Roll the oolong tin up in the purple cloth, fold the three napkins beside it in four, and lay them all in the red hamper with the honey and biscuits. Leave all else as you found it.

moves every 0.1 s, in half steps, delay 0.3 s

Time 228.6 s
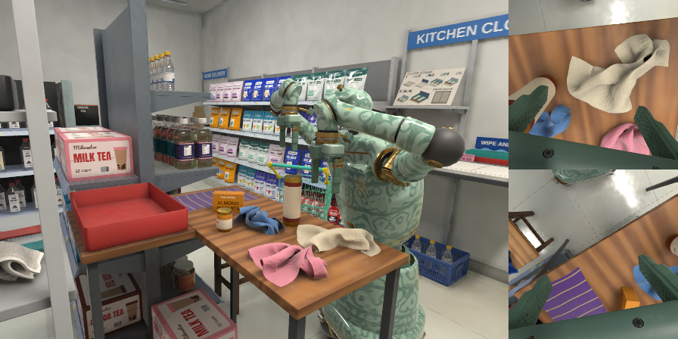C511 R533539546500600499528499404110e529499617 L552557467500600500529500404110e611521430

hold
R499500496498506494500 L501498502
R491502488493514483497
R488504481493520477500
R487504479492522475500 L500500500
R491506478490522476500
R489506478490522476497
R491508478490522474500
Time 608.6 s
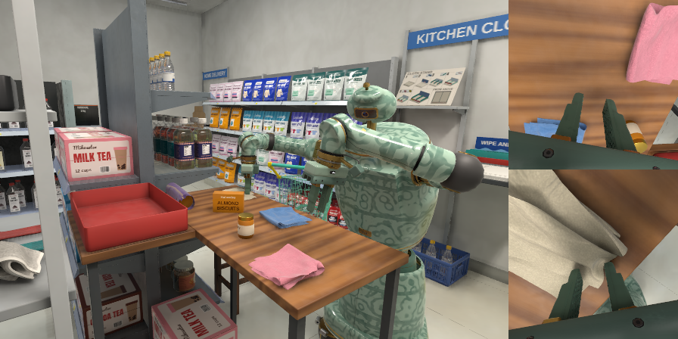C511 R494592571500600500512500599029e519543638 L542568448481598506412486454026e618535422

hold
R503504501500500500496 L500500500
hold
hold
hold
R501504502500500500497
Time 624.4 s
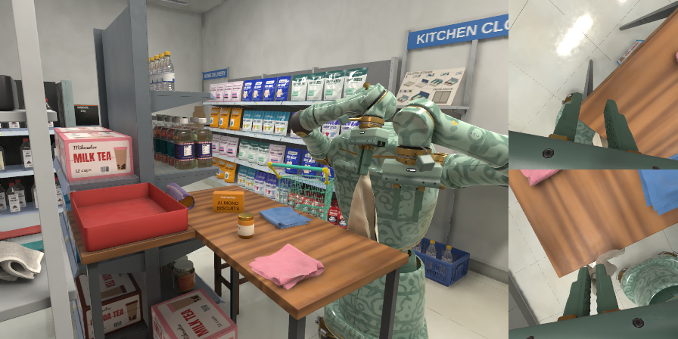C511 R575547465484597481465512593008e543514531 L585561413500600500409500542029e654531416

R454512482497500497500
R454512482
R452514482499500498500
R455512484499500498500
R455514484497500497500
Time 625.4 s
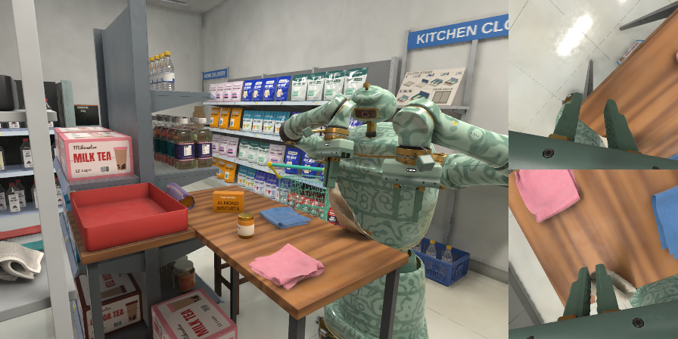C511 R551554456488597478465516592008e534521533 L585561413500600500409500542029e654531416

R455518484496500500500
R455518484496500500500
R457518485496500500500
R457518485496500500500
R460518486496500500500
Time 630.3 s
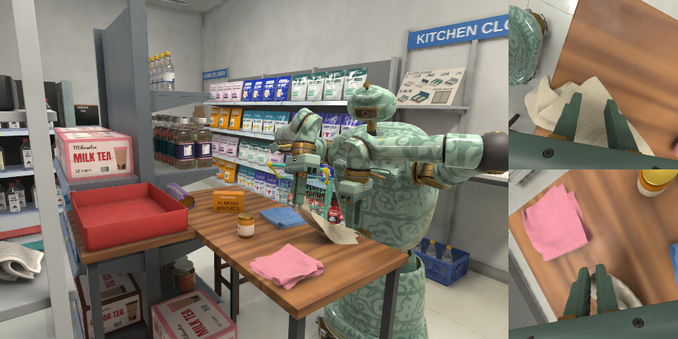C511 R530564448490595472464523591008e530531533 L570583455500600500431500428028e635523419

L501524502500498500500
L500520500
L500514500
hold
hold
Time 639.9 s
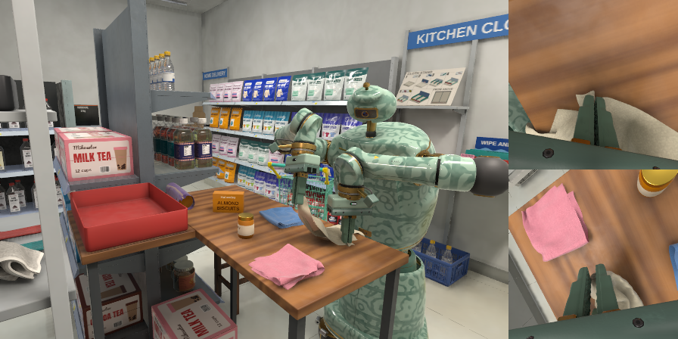C511 R530564448490595472464523591008e530531533 L565590449499600499400499491002e632535417

R511492513503504501500 L514462492496514501500
R512490515503504501500 L517462493496518501500
R516488517503506501500 L519464494495520504500
R521486522503506501500 L520466496495520504500
R525486525503506501500 L523466497495518504500
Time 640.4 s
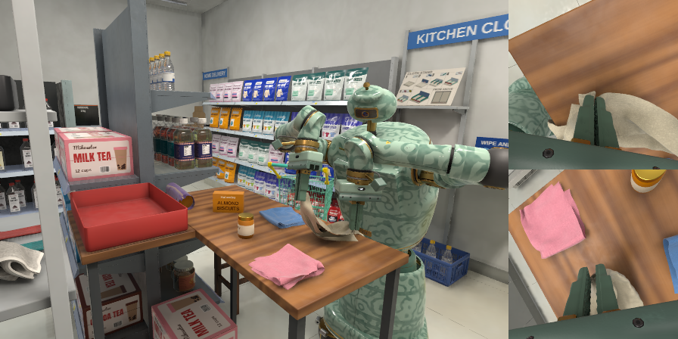C511 R532562451488596474467521592008e529529534 L569578446496600497400496503002e638530417

R526486528503506501500 L525466497494518502500
R531486529503506501500 L525466499494520502500
R531486531 L524468501494520502500
R534486532503504501500 L527470502495518504500
R535488534503506501500 L527472504495518504500
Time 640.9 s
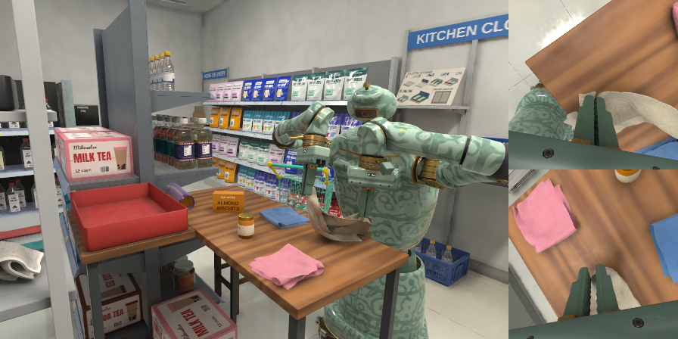C511 R538558457485596476472519594008e528525537 L575569445491599493403493522002e645527416

R536488531503506501500 L527474504494520502500
R536490531503506501500 L525476503494520502500
R537492533503506501500e499498503 L526476505494518502500
R537492535503506501500e498496505 L528478506494518502500
R539492534503506501500e501492504 L527480509494518502500
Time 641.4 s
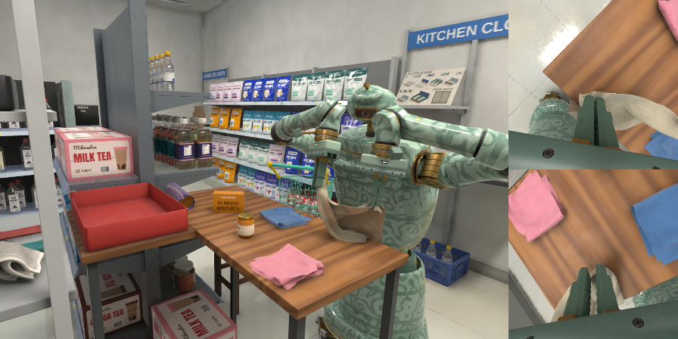C511 R546555464483596478476517596008e527522539 L582562445487599491408491538002e651526417

R542492535503508501500 L527480509492518501500
R547494537503508501500 L530482510492518501500
R548496539501506502500 L530484512494518502500
R550496540501506502500 L532484511494518502500
R551494542503506501500 L533484513494518500500
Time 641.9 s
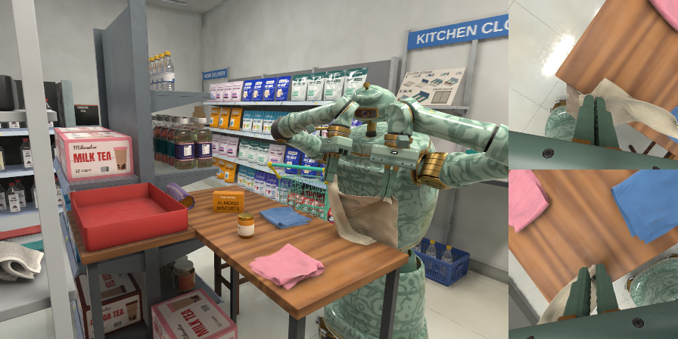C511 R558553474480596481483515597008e528520540 L589556447482598487417492555002e659525417

R554494543503506501500 L532486515494518500500
R550496540503506501500 L529490514494516500500
R532498526 L521494509496510501500
hold
hold
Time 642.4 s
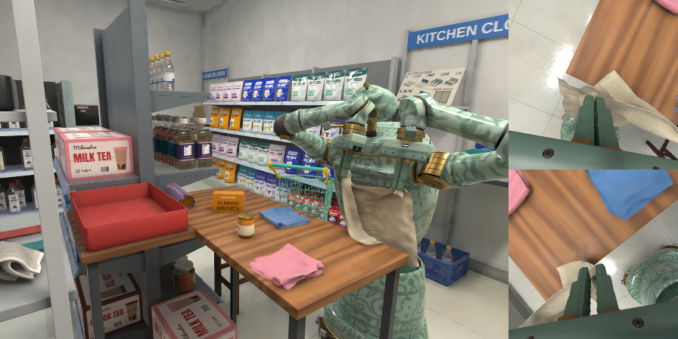C511 R570552484478596483488515598008e530517539 L597553450478596485426494567002e664525418

hold
hold
hold
hold
hold
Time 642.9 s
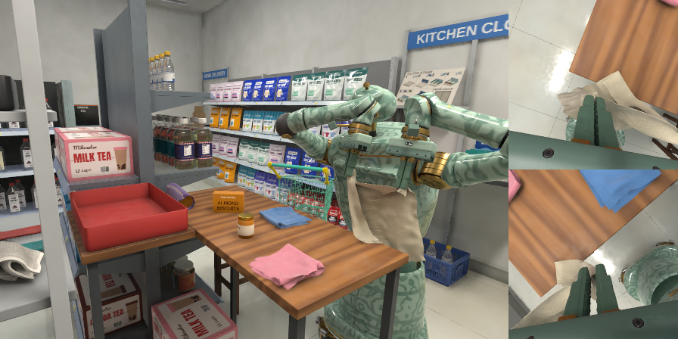C511 R574552487478596484489514598008e531516538 L600552451477596484429495571002e666525419

hold
hold
hold
hold
L501498502
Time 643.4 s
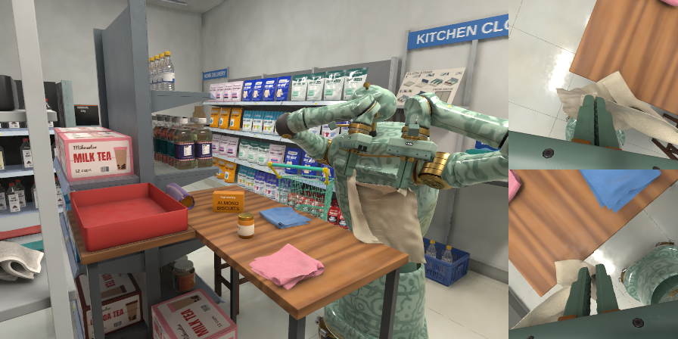C511 R574552487478596484489514598008e531516538 L600552451477596484429495571002e666525419

R501500502 L499498503
R498500505 L498498505 B500502500
R495498509 L497498508 B500504500
R496498510 L495500509 B500506500
R494498513 L492500512 B500507500
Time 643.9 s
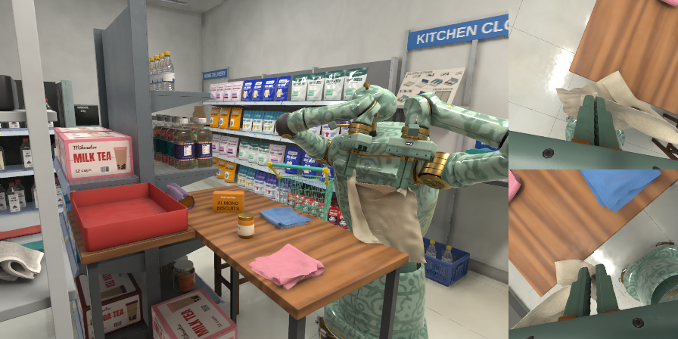C511 R574552487478596484489514598008e531516538 L599552451477596484429495571002e666525419

R491500514 L491498514 B500509500
R488500518 L490498517 B500510500
R488498518 L488498520 B500511500
R487498520 L485500523 B500512500
R485498523 L485498523e477478507 B500514500
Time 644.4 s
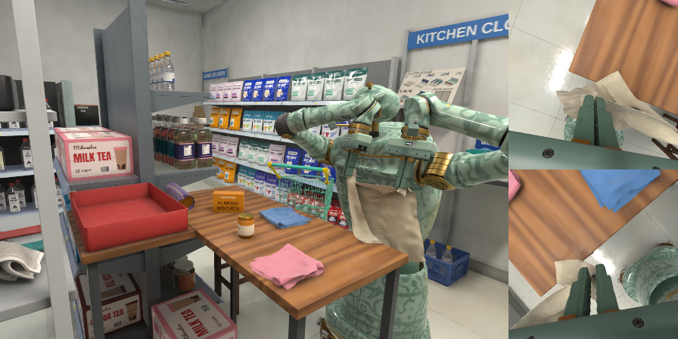C511 R574552487478596484489514598008e531517538 L599552451477596484429495571002e665523416

R484500526 L485498523 B500515500
R484500526 L484498524 B500515500
R482500526 L481500527 B500516500
R482498526 L481500527 B500517500
R482498526 L482498526 B500517500
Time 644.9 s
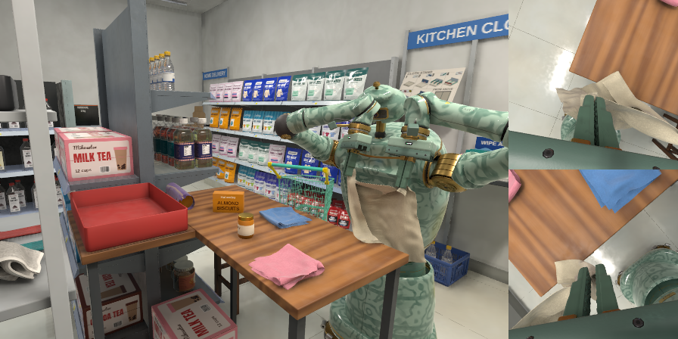C511 R574552487478596484489514598008e530517537 L599552451477596484429495571002e662519411

R481498529 L482498526 B500517500
R481500529 L482498526 B500516500
R482500526 L482500526 B500516500
R482498526e485508521 L482498526 B500516500
R484498526 L484498526 B500515500
